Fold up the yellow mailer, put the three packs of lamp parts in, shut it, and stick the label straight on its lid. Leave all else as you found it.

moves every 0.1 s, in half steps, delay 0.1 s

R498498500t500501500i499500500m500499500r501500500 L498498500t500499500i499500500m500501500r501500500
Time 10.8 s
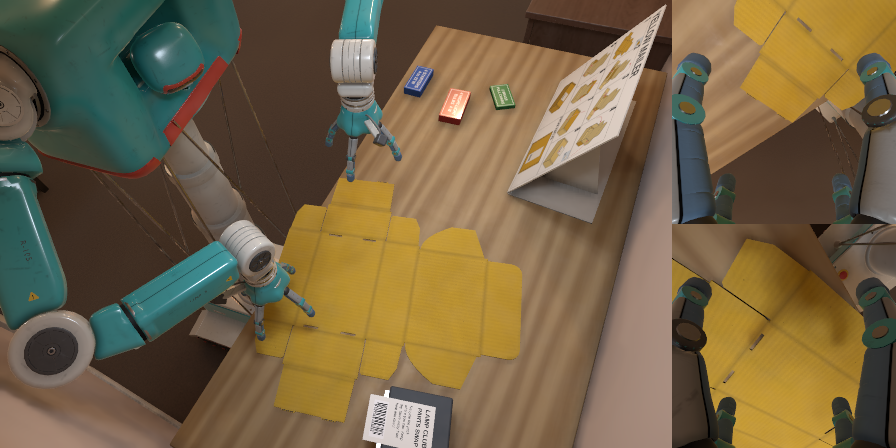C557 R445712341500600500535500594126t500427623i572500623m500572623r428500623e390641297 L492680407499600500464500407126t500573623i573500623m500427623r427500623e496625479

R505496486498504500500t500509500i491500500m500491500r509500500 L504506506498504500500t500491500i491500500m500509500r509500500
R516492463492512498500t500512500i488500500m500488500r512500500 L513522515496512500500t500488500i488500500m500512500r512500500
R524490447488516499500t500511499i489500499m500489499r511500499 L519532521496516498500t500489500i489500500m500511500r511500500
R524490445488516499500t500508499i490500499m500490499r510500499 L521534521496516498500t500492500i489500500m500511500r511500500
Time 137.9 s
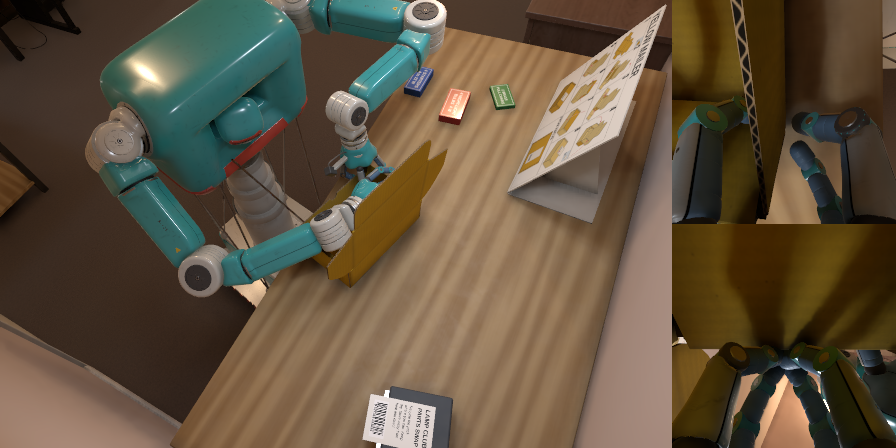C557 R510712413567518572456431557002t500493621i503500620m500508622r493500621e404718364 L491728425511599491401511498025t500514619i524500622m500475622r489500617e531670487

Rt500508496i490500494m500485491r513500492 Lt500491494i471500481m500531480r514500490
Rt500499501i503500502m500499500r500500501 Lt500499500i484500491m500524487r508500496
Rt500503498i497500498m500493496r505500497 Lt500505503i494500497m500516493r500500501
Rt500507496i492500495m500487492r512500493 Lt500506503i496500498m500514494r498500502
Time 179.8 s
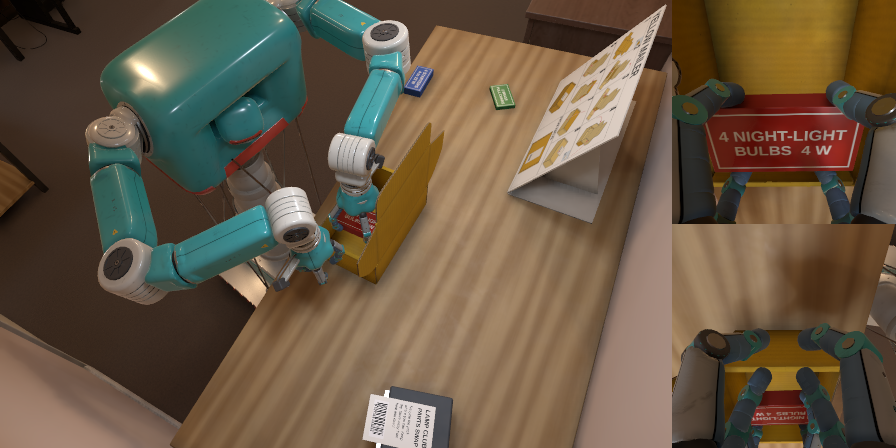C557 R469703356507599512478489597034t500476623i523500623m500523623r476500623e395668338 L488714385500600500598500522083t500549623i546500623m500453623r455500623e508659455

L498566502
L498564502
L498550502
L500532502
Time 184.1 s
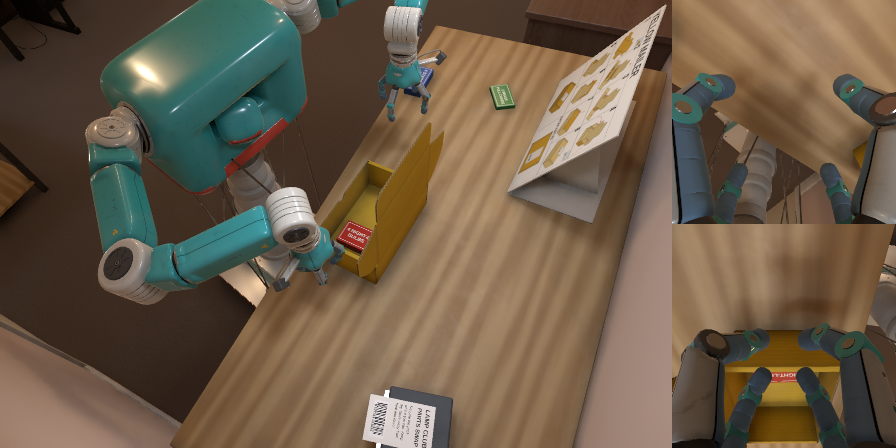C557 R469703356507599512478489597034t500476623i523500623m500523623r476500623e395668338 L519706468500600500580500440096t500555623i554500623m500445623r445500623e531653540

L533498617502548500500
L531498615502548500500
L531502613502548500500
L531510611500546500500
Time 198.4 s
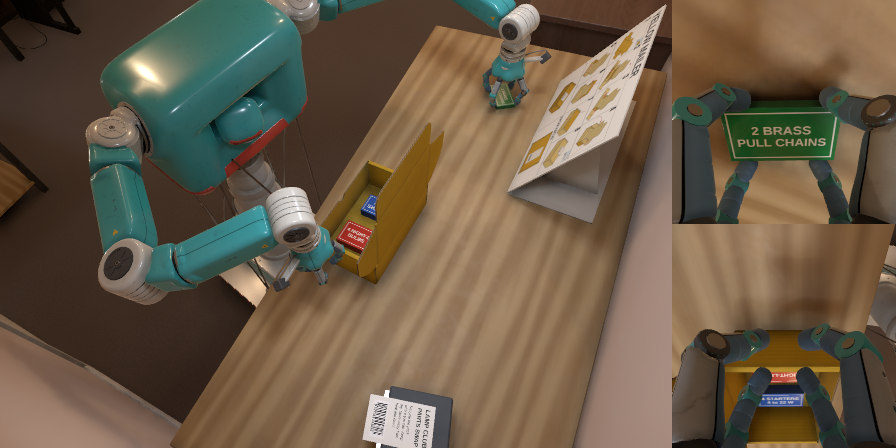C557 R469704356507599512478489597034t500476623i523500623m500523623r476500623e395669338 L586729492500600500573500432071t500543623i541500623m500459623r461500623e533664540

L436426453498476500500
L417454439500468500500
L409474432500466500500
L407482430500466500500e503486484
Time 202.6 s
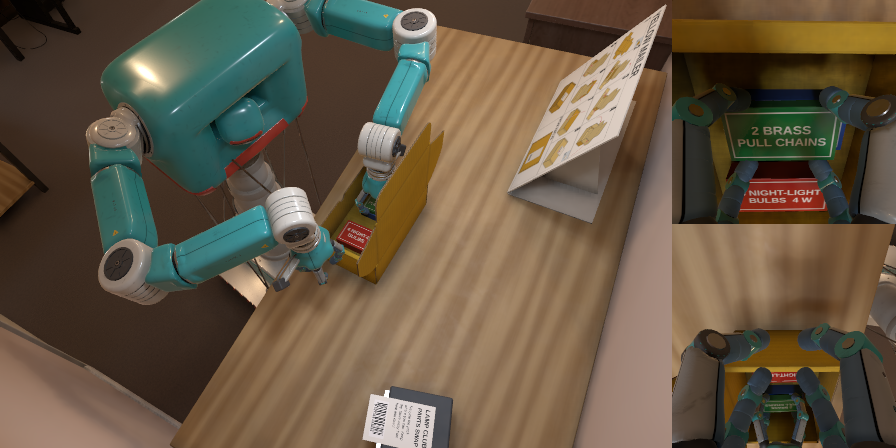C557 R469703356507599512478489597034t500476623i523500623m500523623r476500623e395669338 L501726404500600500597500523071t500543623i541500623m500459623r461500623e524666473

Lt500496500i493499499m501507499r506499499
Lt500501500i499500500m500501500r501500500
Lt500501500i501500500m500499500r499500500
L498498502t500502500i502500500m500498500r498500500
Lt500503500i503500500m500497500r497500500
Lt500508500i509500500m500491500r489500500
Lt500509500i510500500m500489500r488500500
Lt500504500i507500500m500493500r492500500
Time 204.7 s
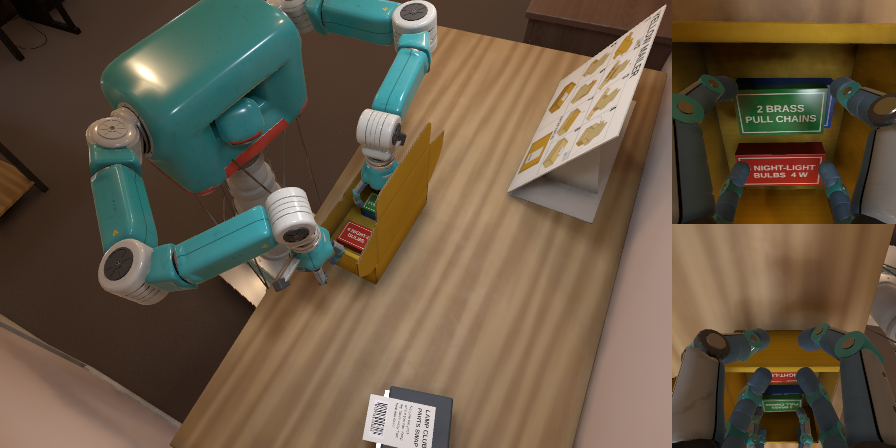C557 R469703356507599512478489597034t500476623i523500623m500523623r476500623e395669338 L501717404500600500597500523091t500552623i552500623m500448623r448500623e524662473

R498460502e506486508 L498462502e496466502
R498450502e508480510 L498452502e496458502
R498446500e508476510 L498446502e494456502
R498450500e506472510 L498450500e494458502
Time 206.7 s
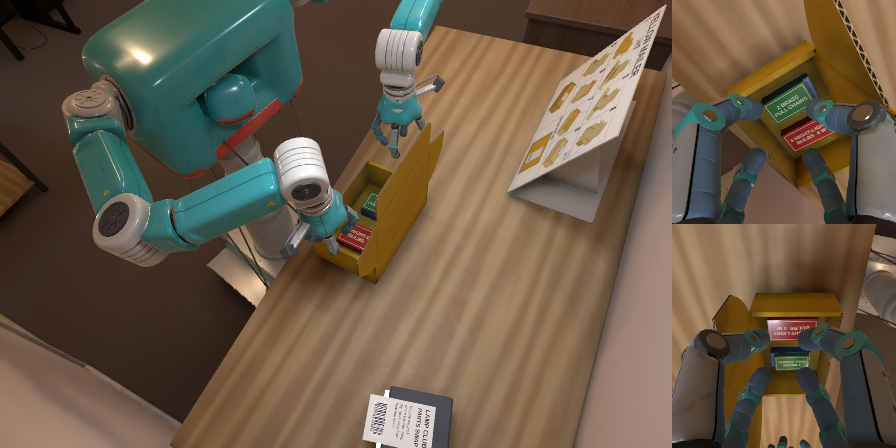C557 R478678358506599512478489597034t500476623i523500623m500523623r476500623e404646345 L512685416499600494593498464045t500529623i529500624m500471624r471500624e529638488

R527488487 L529460531494562498500t500498499i495500499m500505499r505500499
R525492485 L535464525496562498500t500492497i485500495m500516495r515500495
R525496481 L541470516496562498500t500496499i495500498m500505498r505500498
R523500479 L548480504494562498500t500491498i490500496m500510496r511500496
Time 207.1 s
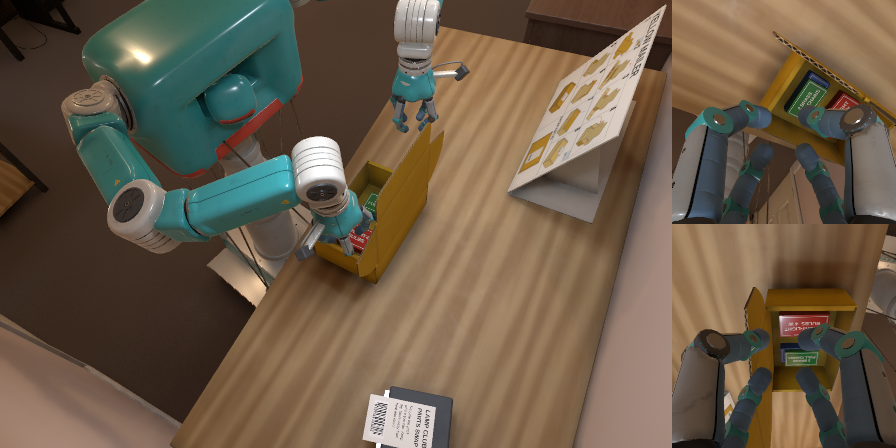C557 R484676355506599512478489597034t500476623i523500623m500523623r476500623e410644349 L519677421496599490567495425027t500522622i519500621m500481621r481500621e531637497

R523504479 L552494494494560498500t500503501i506500502m500494502r494500502
R519510481 L549508486496554498500t500504502
R515514485 L543516484496544498500i507500503
R508508494 L524512489498524498500
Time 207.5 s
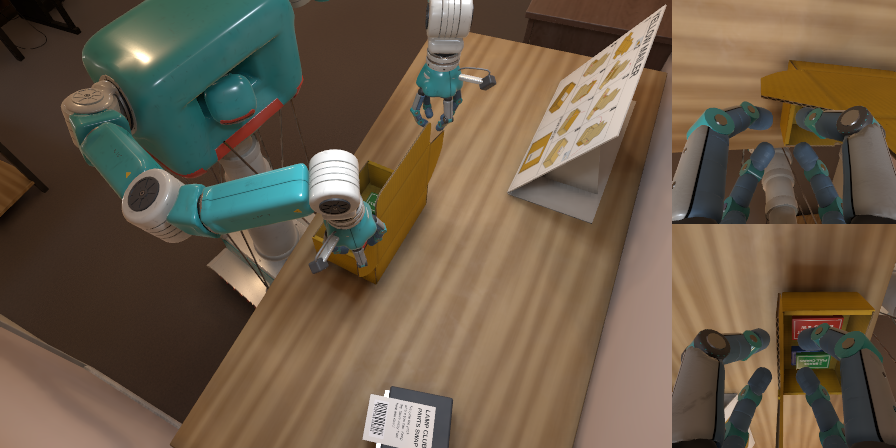C557 R489679350506599512478489597034t500476623i523500623m500523623r476500623e415643353 L530677419492599489530491405030t500522623i522500622m500479622r478500622e532638497

L506502498t500501500
hold
hold
R498498500
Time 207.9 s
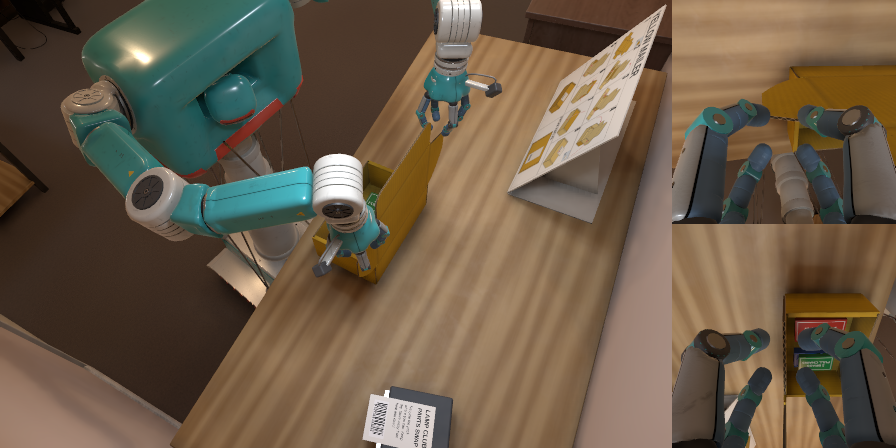C557 R490679350506599512478489597034t500476623i523500623m500523623r476500623e416643354 L532678418492599488524491403033t500524623i523500623m500477623r476500623e532640496

hold
R496498500 L498496500500502500500
R490498496
R490506496t500503499i496500499m500495499r504500499 L498506500t500498499i497500499m500502499r502500499
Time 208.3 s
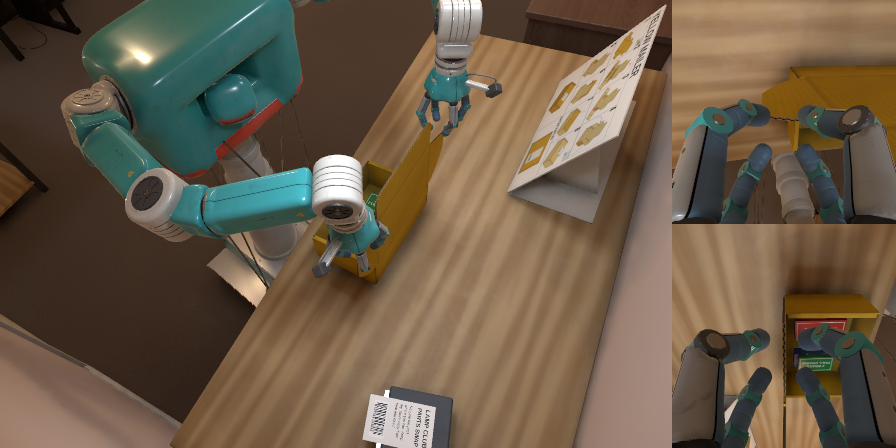C557 R489680349506599512478489597034t500476623i523500623m500523623r476500623e416643354 L532678418492599489523491403034t500524623i523500623m500477623r476500623e532640496

R496522500t500510496i485500494m500485494r515500494 L496524500t500491496i487500494m500512495r512500495
R500534506t500505500i495500500m500494500r505500500 L496538500t500495500i495500500m500504500r504500500
R502538508i498500501m500497501r502500501 L498540498500502500500r501500502
R500528504t500501502i500500503m500500503r500500503 L496530498t500500502i501500503m500499503r499500503
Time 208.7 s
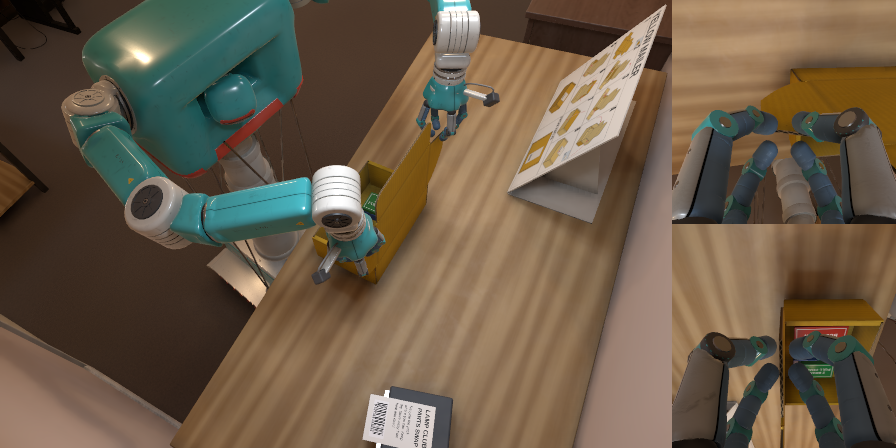C557 R489686349506599512478489597019t500483622i515500621m500515622r484500621e415647352 L532685418492599489523491403022t500518622i516500621m500483621r482500621e532642496

Rt500503501i497500501m500497501r503500501 Lt500497501i497500501m500502501r503500501
R498498502t500505500i496500500m500495500r505500500 Lt500496500i496500500m500504500r505500500
Rt500505500i494500500m500494500r506500500 Lt500495500i495500500m500505500r505500500
Rt500505500i495500500m500494500r505500500 Lt500495500i495500500m500505500r505500500
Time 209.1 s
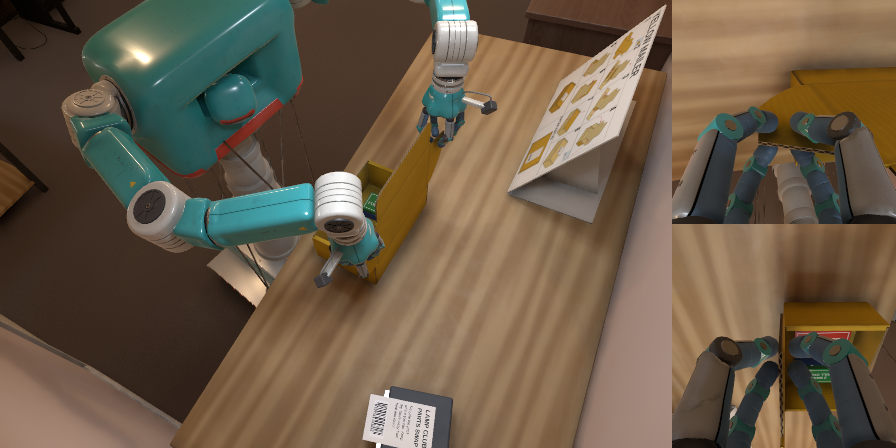C557 R489688350506599512478489597013t500486623i514500623m500513623r486500623e414649352 L532688418492599489522491403018t500515623i515500623m500484623r484500623e532644496

Rt500505500i495500500m500494500r506500500 Lt500495500i495500500m500505500r505500500
R496498502500506502500t500505500i494500500m500494500r506500500 L498498502500494502500t500495500i494500500m500505500r506500500
R492498504500518502500t500501500i494500500m500499499r501500499 L494498502502484502500t500495500i494500500m500505500r506500500
R486498509502534502500t500508495i488500493m500486491r513500492 L490496500502472502500t500498500i496500500m500505500r506500500
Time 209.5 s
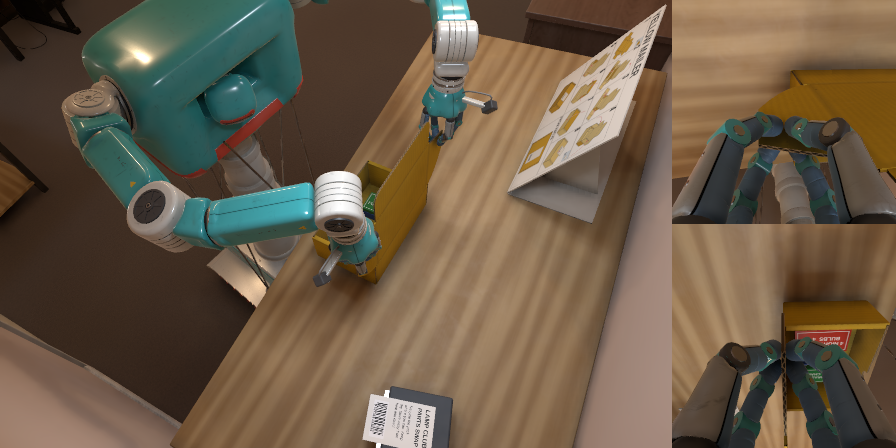C557 R488688350506599512481489598006t500490624i509500624m500509625r490500625e414649352 L532688418491599489526491404007t500510624i510500624m500489623r489500624e532644496

R480498511504548504500t500517489i478500483m500475481r524500483 L484496501502458504500t500496498i493500496m500506497r508500496
R479498515504560504500t500523483i471500474m500468473r531500475e477502481 L480498499500448506500t500488492i480500486m500517488r519500487
R481496521504568504500t500521485i473500477m500469475r529500477 L478498497500440506500t500480486i470500476m500526479r528500477
R483494525506574504500r528500478 L476496493500436508500t500480485i468500473m500527478r530500475
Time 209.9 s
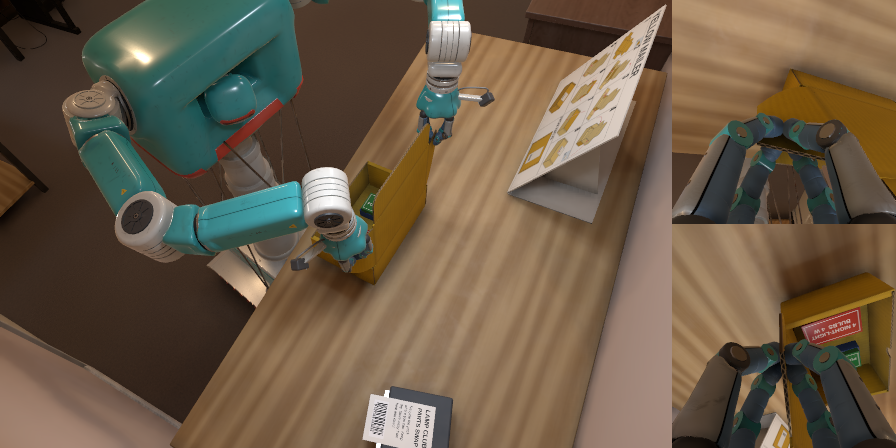C557 R485689352508599511520487597002t500492623i506500622m500507623r493500622e410650348 L529688418492599487556494417001t500507623i509500623m500493622r492500623e532644497

R487496527510578504500 L473494487500432510500i469500474m500525480
R491496528512578501500 L473496481499432512500i470500475r529500476
R495496530514580501500 L473496477497430512500
R501498530516580499500 L475498475493430512500i470500476
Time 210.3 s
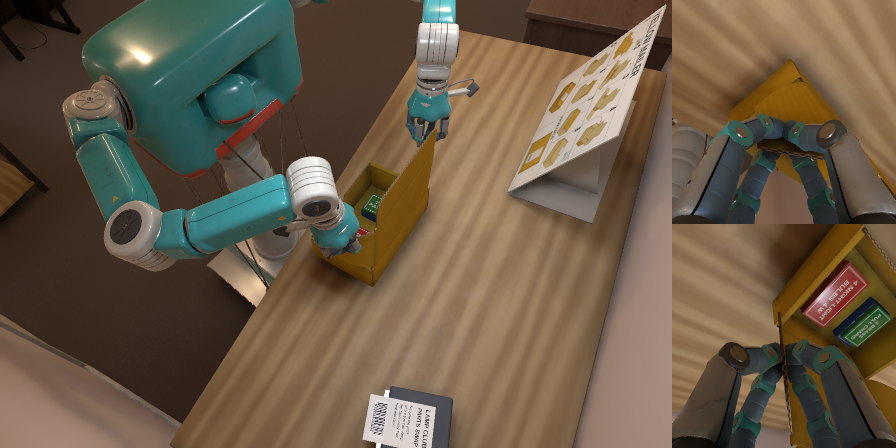C557 R482688357513598512570483570002t500492622i506500622m500507623r493500623e405652345 L524687415492598484589500455000t500506622i508500623m500493622r492500623e532644496

R507498528516580497500e490508494 L475498471491432512500
R511500526514580495500e488506495 L477498469491432512500
R513500523514580491500 L481498465489430512500
R517500521514578489500 L485498465486432511500t500482487m501527479
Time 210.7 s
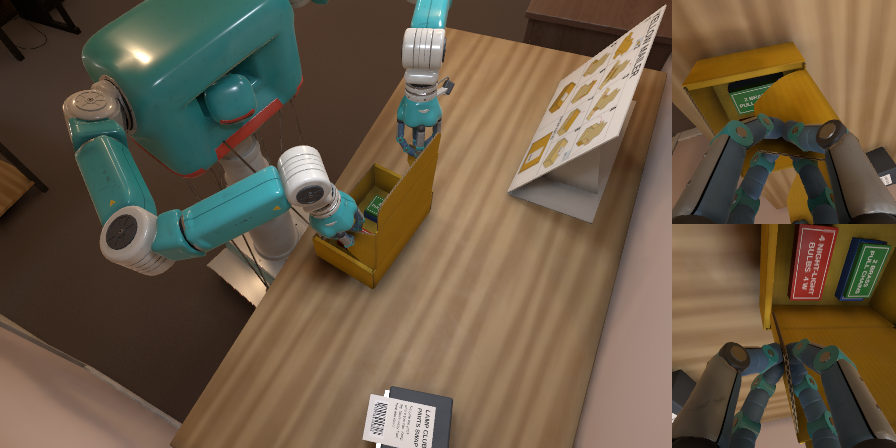C557 R484688363523597510596476517003t500492622i507500623m500508624r493500623e403654344 L519687409495597476600506505001t500506622i508500623m500492622r492500623e531644494

R521498519512578490500 L486498463484434509500
R523498517509574488500 L489496464484434507500
R525498515507568486500 L489496470484434505500
R524498511505564488500t500519487i471501476m500467473 L491496474486436503500t500483488i469500475m501529477r530500475
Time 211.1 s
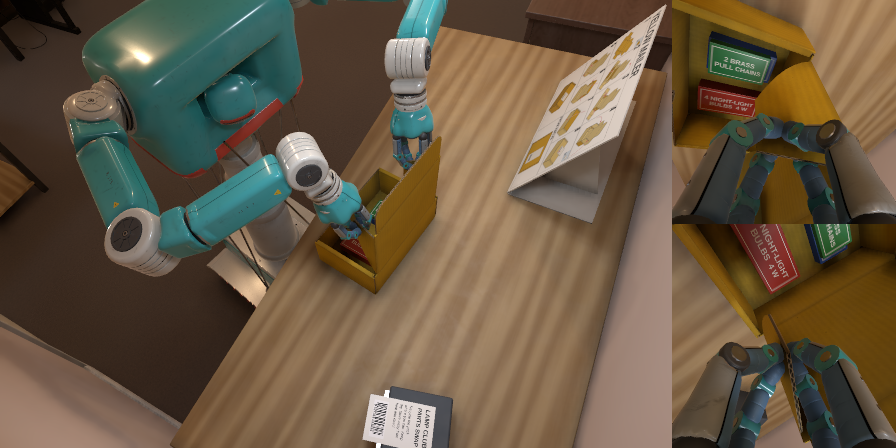C557 R489688367534594500587469462003t500492622i508500623m500509624r492500623e404656345 L517688400506594467585513552002t500506621i509500623m500491623r491500623e530644490

R524496509506560490500 L495496476488440500500
R520498505504550492500 L497496480490450500500
R514498501502538494500 L497496482492464500500e491530476
R510498502502528496500 L500496488494474500500e489590472
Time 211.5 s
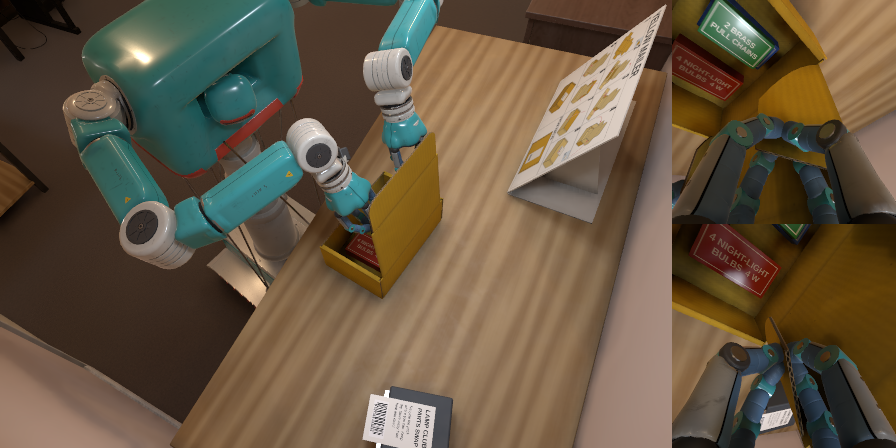C557 R494688368536592486563465431003t500492622i508500623m500509624r492500623e409656348 L517688395520592466558516580001t500506621i509500623m500491623r491500623e527643484

R506498504502520496500 L502496494494480502500e485604475
L504496498496488502500t500484489m501529476r531500474
hold
Ri471501475r528501478
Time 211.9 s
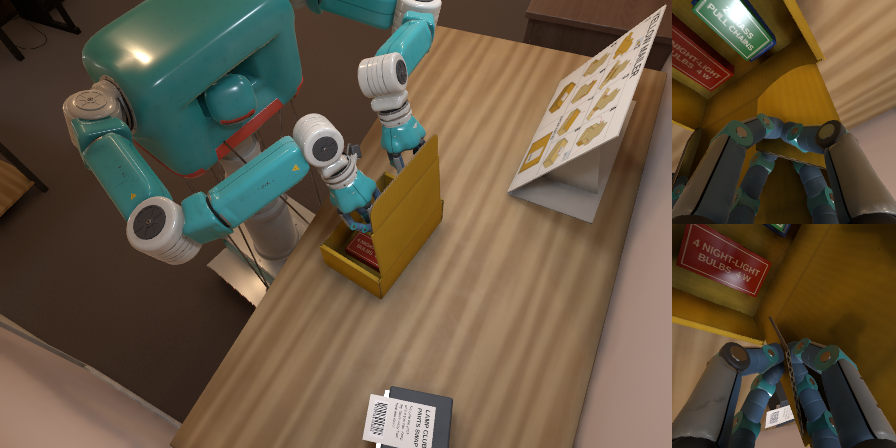C557 R495688368535592482555464424003t500492622i508500623m500509624r492500623e411656350 L517688394524591467550517585001t500505621i509500623m500491623r491500624e525658479

R492498500502486498500t500511493i482501488m500480487r517501489 L498496508498512504500t500491495i481500488m501518489r519500487
R478498499502454502500t500501499i498500499m500498499r502500499 L499496522502542504500t500499499i498500499m500502499r502500499
R468496493500430506500t500499500i501500500m500501500r499500500 L499496534508568504500t500501500i501500500m500499500r499500500
R466496489498424508500t500497500i503500500m500502500r497500500 L504496538512576501500t500502500i503500500m500497500r497500500
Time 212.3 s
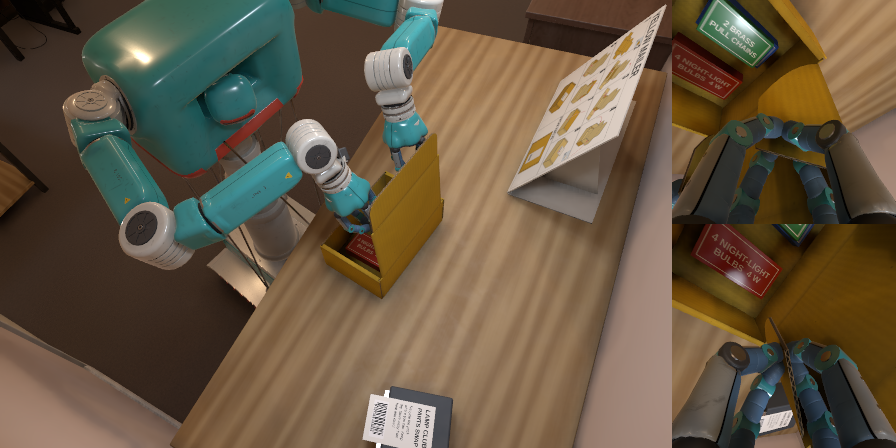C557 R492688368536593491571466438005t500491622i509500624m500510624r492500623e408656348 L517688397516592465566516573003t500507622i509500623m500490624r490500624e527658482

R467496485496424510500t500497500i503500500m500503500r496500500 L507496534512576500500t500503499i504500499m500497499r497500499e513504531
R471496483494424510500t500493500i508500499m500509499r492500500 L511496532512576498500t500507500i507500500m500493500r492500499e509502522
R475496481492428510500t500486500i512500499m500513498r488500500 L515498527514572493500t500514501i513500500m500490500r488500499
R479496481490430508500t500486501i510500500m500510499 L517498523512570492500t500511501r490500499
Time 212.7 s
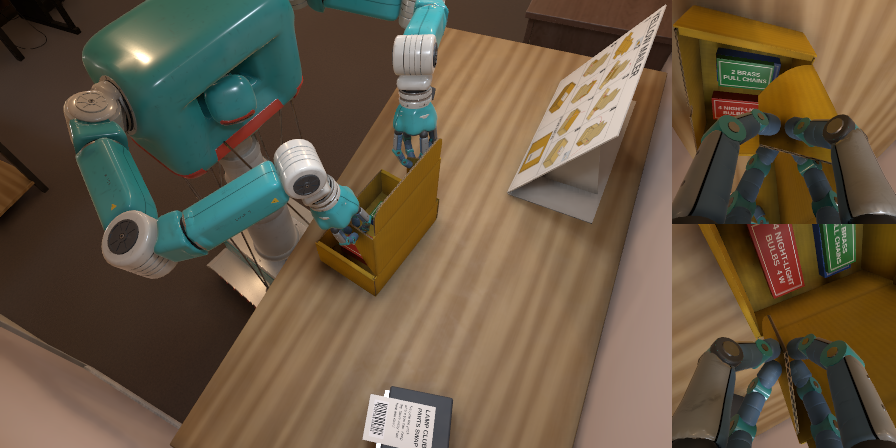C557 R486688364529595508595472488016t500485622i514500623m500515624r486500623e402656344 L519688404498595470596511526014t500512622i514500623m500485623r485500624e530658489

R485478481490442506500t500493501m500505500 L517480519508558492500i506500500r495500500
R491442486492462504500t500500501e508458504 L513444513506538494500r499500500
R494416496494470500500t500501500i503500500m500502500r497500501e512444505 L508422510500530494500t500507501i506500500m500492500r494500500
R494408502492462494500i502500500 L509428516490538492500t500515501i514500500m500484500r486500500
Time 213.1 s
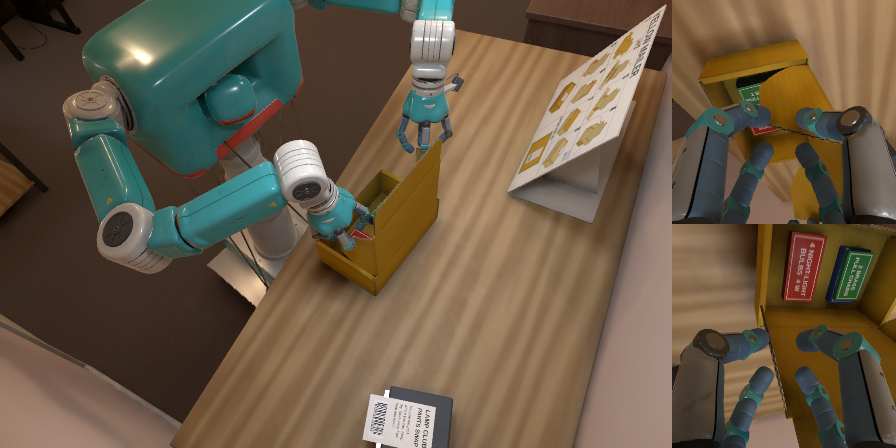C557 R483680361521597512594477526032t500476623i522500623m500522623r478500623e403651344 L522680407492597477599505490030t500522623i523500623m500478623r477500623e530653489

R500416508490446490500 L515448519482550491500t500515500i514500500m500485500r486500500
R513422513485430487500r499500500 L519458517478562489500
R527434519483420485500 L520470511475570487500i505500500r495500500
R541444524483416485500 L526478503473574485500
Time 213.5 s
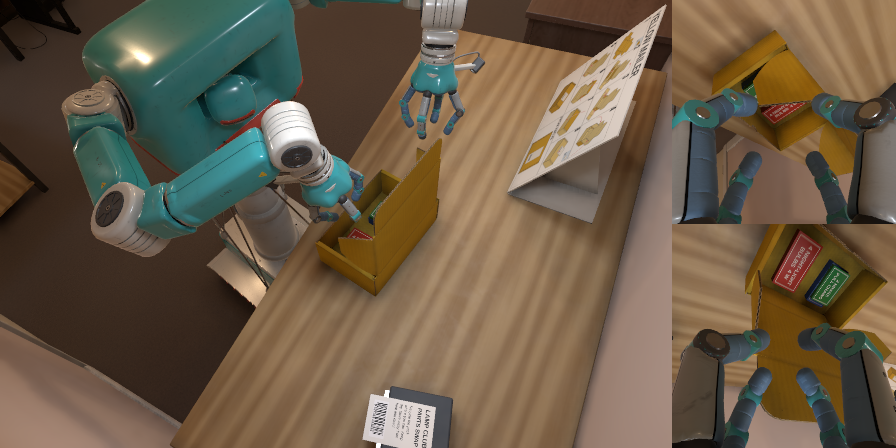C557 R485663363523596513571474565034t500476623i523500623m500524623r476500623e406641346 L525669410488594467587494451060t500537623i536500623m500463623r464500623e532649494

R551456528483416485500 L532486497471574485500
R557464528483418485500 L534494491473572485500
R563474523485422485500 L529500487473574485500
R573492517487434487500 L523506483473574485500
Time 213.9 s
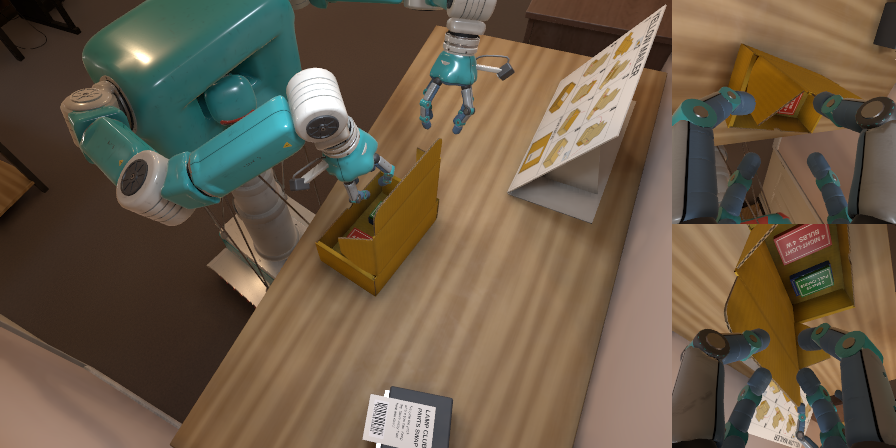C557 R497655368524595518516478596034t500476623i523500623m500524623r476500623e416635355 L532667409477588458548473417062t500538623i537500623m500462623r463500623e532651496

R563506511490454490500 L515508487478560489500
R532506507494478494500 L506504494488532495500
hold
hold
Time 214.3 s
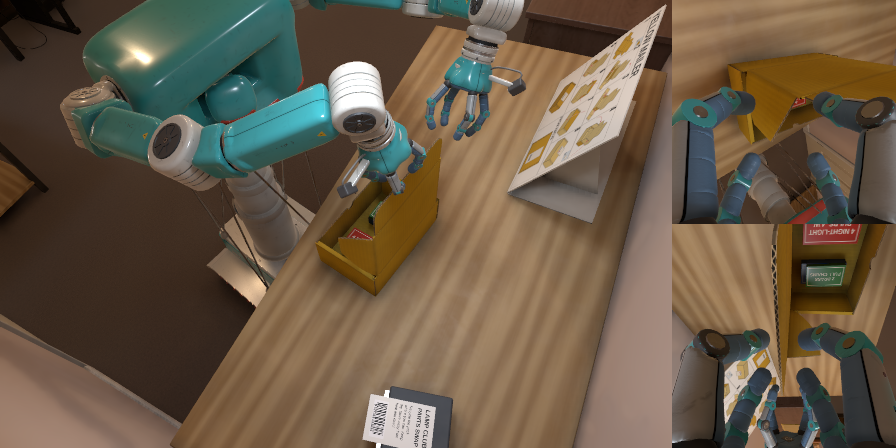C557 R507656371524595519487483598034t500476623i523500623m500524623r476500623e427631368 L535669406466584456515459410062t500538623i537500623m500462623r463500623e531654493

hold
R492502488502500502500
R487506477504498504500t500503500i497500500m500497500r503500500
R493518484t500507497i490500496m500490496r510500496
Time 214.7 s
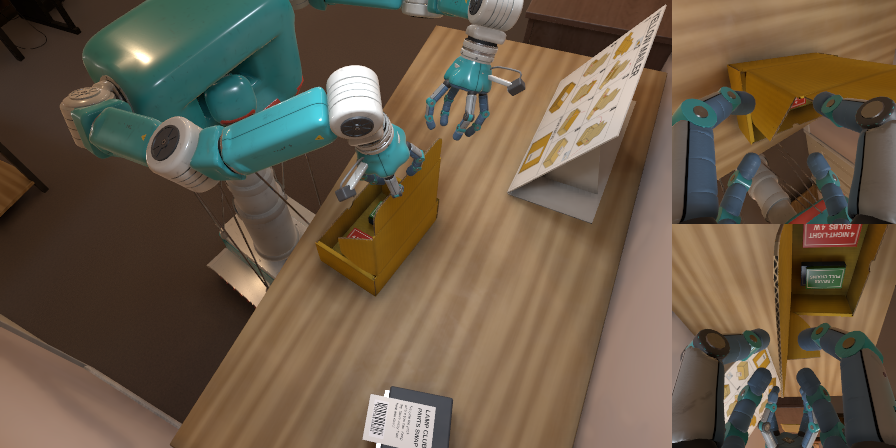C557 R506656369523595520487482598034t500476623i523500623m500524623r476500623e427631368 L535669406467584456515459410062t500538623i537500623m500462623r463500623e531654493

R502528502t500503500i497500500m500497500r503500500
R506534510t500503501i497500501m500497501r504500501
R506530510i499500502m500499502
R502518506t500504501i496500501m500496501r504500501
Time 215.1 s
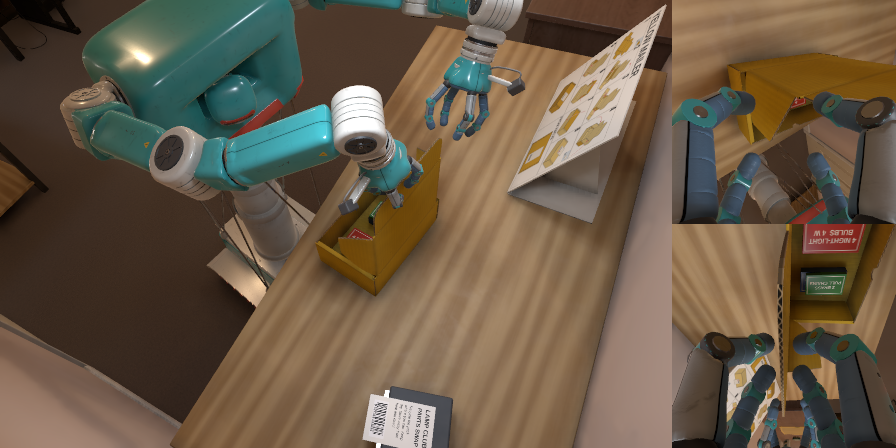C557 R507663368522595521487481597024t500481623i519500623m500519623r481500623e427635366 L535669406467584456515459410062t500538623i537500623m500462623r463500623e531654493

Rt500505500i495500500m500495500r506500500
Rt500506500i494500500m500494500r506500500
Rt500506500i494500500m500494500r506500500
Rt500506500i494500500m500494500r506500500
